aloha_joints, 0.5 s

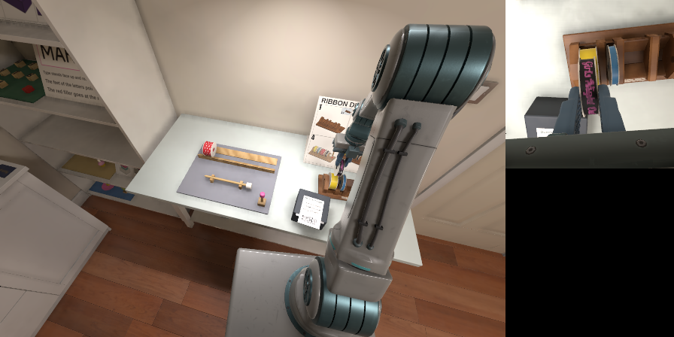R joints 6 28 -12 112 9 41 -17, 505 -123 970, 0 0 -100, -11 -99 0, 18. Torso joints 564. Base. Camera -3 157 1567, 60 6 -80, 10 -99 0
[0.099, 0.482, -0.211, 1.963, 0.149, 0.714, -0.289, 0.16, 0.564, 0.000, 0.000, 0.000]

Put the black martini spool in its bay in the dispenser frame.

[0.315, 0.521, -0.246, 1.904, 0.173, 0.738, -0.567, 0.00, 0.565, 0.000, 0.000, 0.000]
